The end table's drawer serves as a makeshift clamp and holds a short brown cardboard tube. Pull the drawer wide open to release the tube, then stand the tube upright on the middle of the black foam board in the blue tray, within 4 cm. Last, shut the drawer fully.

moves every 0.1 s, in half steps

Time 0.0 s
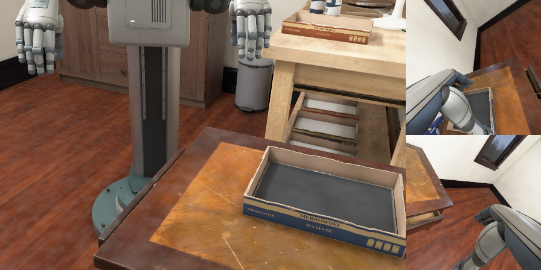C528 R422565445500600501511501401093t515490622i521603619m504605623r487605619l472601598e365496535 L522555455499600500488500599093t515510622i521397619m504395623r487394619l472398598e568507551

Rt500501500i500499500m500499500r500499500l500499500 Lt500499500i500501500m500501500r500501500l500501500
R502508502t500512500i500489503m500488500r500488500l500492504 L496502499t500488500i500511503m500512500r500512500l500508504
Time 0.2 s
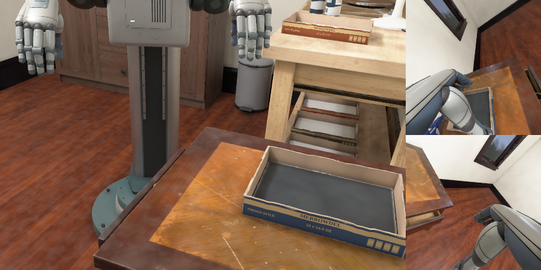C528 R422565445500600501511501401093t515491622i521602619m504604623r487604620l472601599e365496535 L522555455499600500488500599093t515509622i521398619m504396623r487396620l472399599e568507551

R503520505i500490503 L492508501500504500500r500512500
R507544507501502496500t500506500m500496500 L481516503500508500500t500494500m500504500
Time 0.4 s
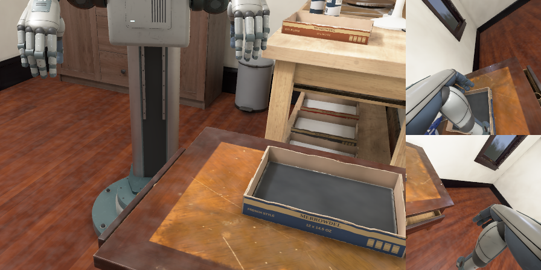C528 R423568446500600501511501401079t515501622i521594622m504595623r488594620l472594602e366496535 L520556455499600500490500600079t515499622i521406622m504405623r488406620l472405602e568507551

R511566510503506490500t500503500m500497500l500501500 L469526504500510500500t500497500m500503500l500499500
R511576510506512483500t500504500i499500500l500499501e499518480 L459532502500512500500l500502501
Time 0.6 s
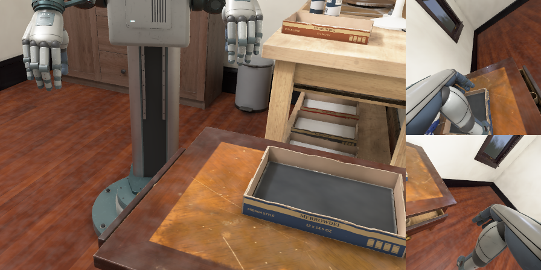C528 R424576447505600502508502400078t515501622i521593622m504595623r488593620l471595602e366497533 L516559455500600500494500600078t515499622i521407622m504406623r488407619l472405602e568507550

R509576507511518475500t501513500i500496501m500495500e491526479 L453538504500514500500l500502501
R509568507512520471500t500504500m500499500e491526481 L453538506500516500500
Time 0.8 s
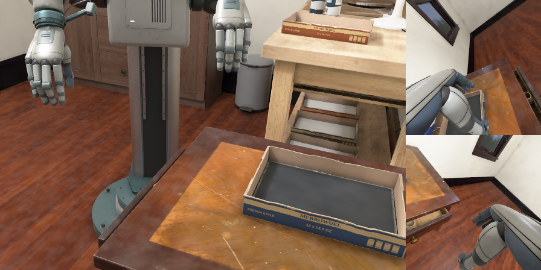C528 R426584448515599506501506400069t515508622i521591622m504592623r488593620l472593603e366500531 L511563456500600500500500600076t515498622i521408622m504407623r488407619l472407603e567507548

R511566508510520469500t500497500i501500500e491526481 L453538506500516500500
R513566508510520469500i500502500e493528479 L453538506500516502500
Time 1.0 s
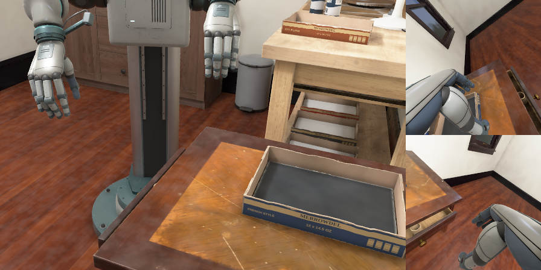C528 R428591449527596509495510401072t515505622i521591622m504592623r487593620l472593603e365503529 L506567456500600500506500600076t515498622i521408622m504407623r488407619l472407603e566508545

R513564506512520471500e495530479 L453540506500516502500
R513566506512520471500e495532477 L453540506500516500500
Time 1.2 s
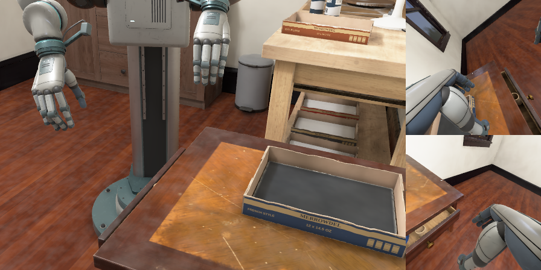C528 R429596450535593510490515402074t515503622i521592622m504593623r487593620l472593603e364506526 L502570457500600500511500599076t515498622i521408622m504407623r488407619l472407603e565508543

R515566506512520469500 L451540505500516500500
R515564506512520469500 L451538505500516500500
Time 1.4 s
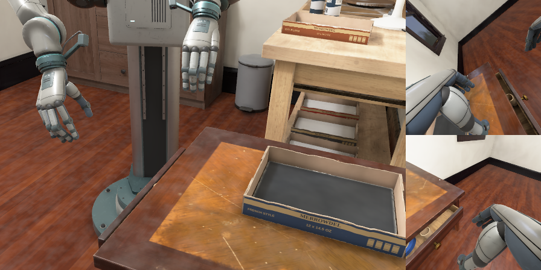C528 R432605451549586512483522404075t515503622i521592622m504593623r487593620l472593603e364509523 L496576457500600500518500598076t515498622i521408622m504407623r488407619l472407603e563508539

R517566506512520469500 L453540506500516502500
R520566505510520471500e491554477 L453538504500516502500
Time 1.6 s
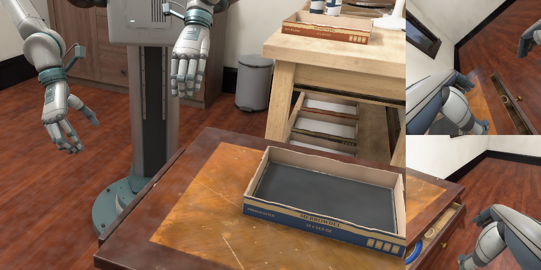C528 R434612452559580511479529407075t515503622i521592622m504593623r487593620l472593603e364514521 L491580458500600500524500597076t515498622i521408622m504407623r488407619l472407603e561509536

R520566505510522471500 L453538506500516500500
R522564505510522469500 L455536506500514500500
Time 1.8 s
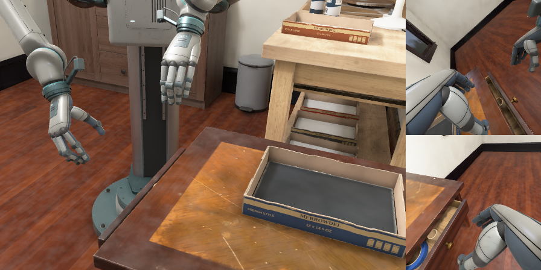C528 R437619452568572510475535410075t515503622i521592622m504593623r487593620l472593603e362521518 L486584458500600500530500595076t515498622i521408622m504407623r488407619l472407603e559510533

R522564505512522469500 L457534506502512502500
R522564503512522469500 L467526504500510502500
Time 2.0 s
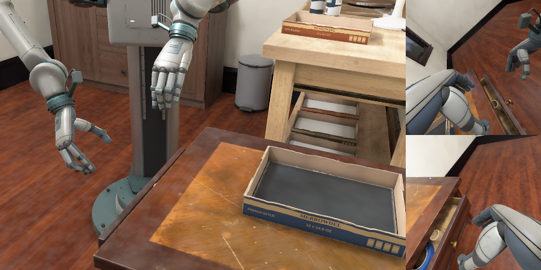C528 R440626453577564507473543414075t515503622i521592622m504593623r487593620l472593603e359531517 L481587459500600500534500594076t515498622i521408622m504407623r488407619l472407603e556510530

R522564503510522471500 L480516501500508500500
R522564503510520471500 L490508503
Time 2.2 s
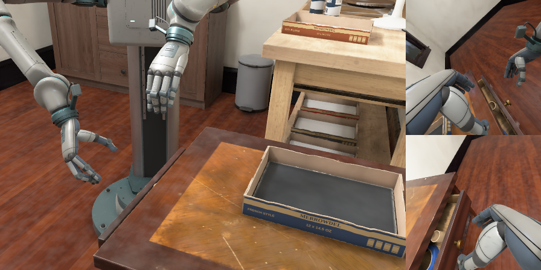C528 R443633453584555503471550418075t515503622i521592622m504593623r487593620l472593603e357542518 L479589459500600500536500593076t515498622i521408622m504407623r488407619l472407603e555511528

R524564503510520469500
R528564504512522469500
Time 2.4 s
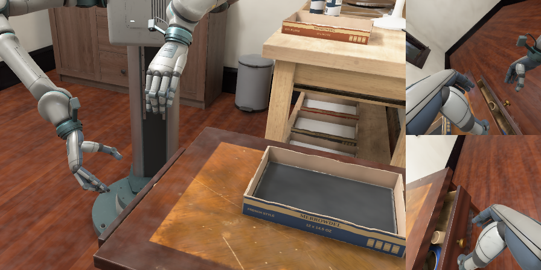C528 R446640454590544499471557423075t515503622i521592622m504593623r487593620l472593603e357553519 L479589459500600500536500593076t515498622i521408622m504407623r488407619l472407603e555511528

R526564502512522471500e504614533
R526560502510520471500e511610538
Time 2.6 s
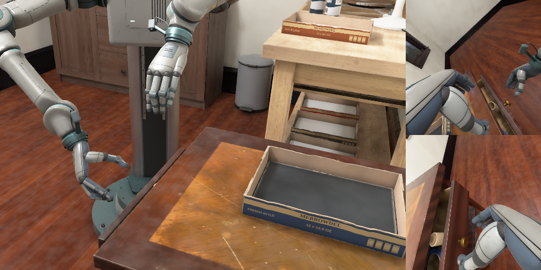C528 R450646454594535494472563428075t515503622i521592622m504593623r487593620l472593603e357565522 L479589459500600500536500593076t515498622i521408622m504407623r488407619l472407603e555511528

R524556503510520473500e517596537
R522542501507516479500e518572529
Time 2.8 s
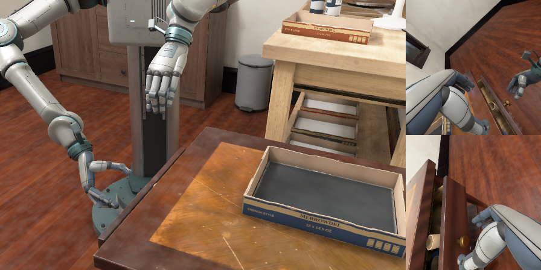C528 R452651454596526489474568432075t515503622i521592622m504593623r487593620l472593603e359575525 L479589459500600500536500593076t515498622i521408622m504407623r488407619l472407603e555511528

R514528500506510487500e515548522
R506514499503506494500e508526513
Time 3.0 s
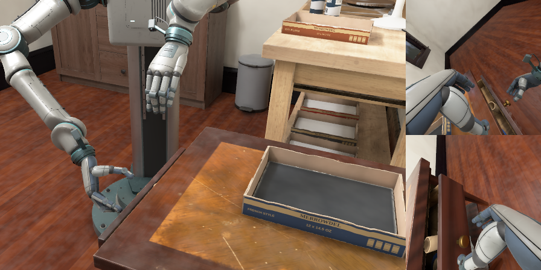C528 R454653454597523487475570434075t515503622i521592622m504593623r487593620l472593603e361580527 L479589459500600500536500593076t515498622i521408622m504407623r488407619l472407603e555511528

R502506500
hold
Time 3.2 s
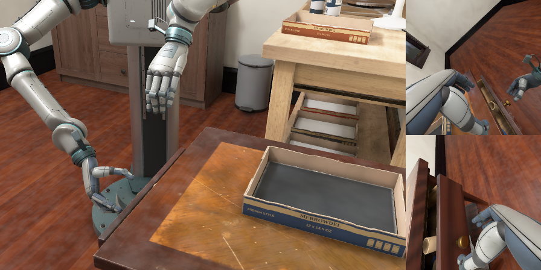C528 R454654454596522486474571434075t515503622i521592622m504593623r487593620l472593603e361582528 L479589459500600500536500593076t515498622i521408622m504407623r488407619l472407603e555511528

hold
R502500500t500502500i500499500m500499500r500499500l501499500
R510502499t500513500i500488501m500488500r500488500l501490503
